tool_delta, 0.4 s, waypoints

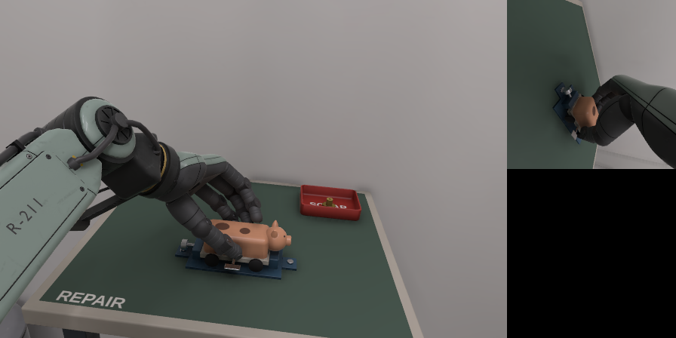R -7 328 456, 65 76 -3, 9 -3 100, 44, tips 19 24 148, 27 87 150, 6 88 151, -16 77 145. Camera 1173, 3 43 90, 100 -6 0

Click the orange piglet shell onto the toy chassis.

R496500496500500500519t500490500i500511499m499511499r500517500
